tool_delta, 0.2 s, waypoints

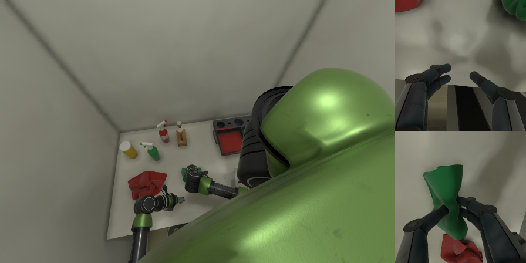R -27 893 228, 0 100 0, 15 0 -99, 8, tips 0 -25 144, 12 1 146, -12 1 145. L -120 890 92, 15 99 2, 93 -15 33, 34, tips 0 26 146, 12 -25 147, -12 -25 147. Base. Head -38 57. Camera 1781, 0 84 54, 100 0 0

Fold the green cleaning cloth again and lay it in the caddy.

R501477438500500500492t500530486i500476486m500478487 L500500500500500500499t500500500i500500501m500500501 B500500500
